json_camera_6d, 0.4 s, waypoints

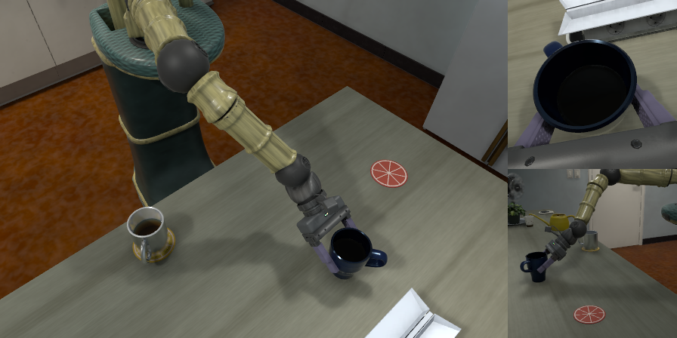R 205 190 868, 54 84 8, -73 51 -45, 83. Camera 846, 0 -65 -76
{"arm": {"position": [0.205, 0.190, 0.868], "rotation": [0.415, -0.186, -0.890, -0.732, 0.512, -0.449], "gripper": 0.083}}

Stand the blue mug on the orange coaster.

{"arm": {"position": [0.207, 0.180, 0.861], "rotation": [0.416, -0.188, -0.889, -0.730, 0.514, -0.451], "gripper": 0.072}}
